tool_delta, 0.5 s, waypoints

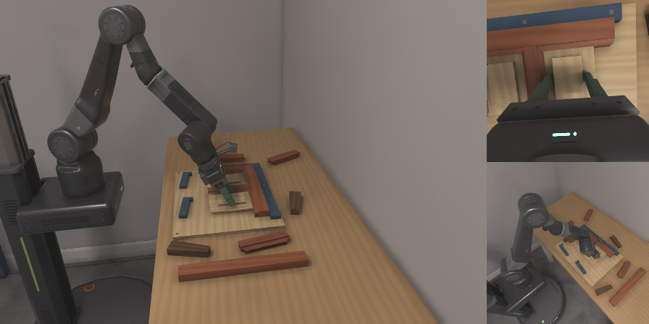R -61 615 1062, 42 91 5, 13 0 -99, 66. Base. Camera 655, -1 43 91, 100 3 0

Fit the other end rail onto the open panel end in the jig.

R521451448500500499503 B500500500
